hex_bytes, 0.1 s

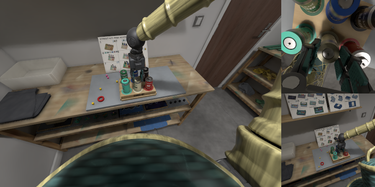R -21 393 466, 0 100 1, 98 0 22, 43. Camera 1379, 0 76 65, 100 0 0

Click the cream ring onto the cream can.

8068017CD800800800B72
